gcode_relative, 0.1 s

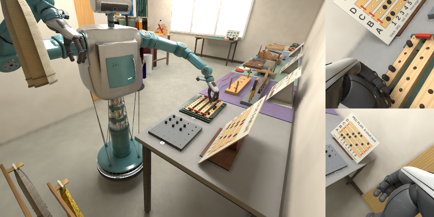R 356 -330 432, 0 0 -100, 95 30 0, 33, tips 15 23 124, 24 71 125, 6 70 125. L 536 503 49, 0 -1 -100, -99 16 -1, 6, tips 16 -35 124, 24 -55 126, 6 -56 125. Base. Camera 1042 -542 595, -60 62 -50, 70 71 4

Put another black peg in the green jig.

T1 G91 G1 X0.0 Y0.0 Z0.0 A0.0 B0.0 C0.0 S32.7
T2 G91 G1 X-0.4 Y-0.3 Z-2.5 A0.0 B0.0 C0.0 S0.0
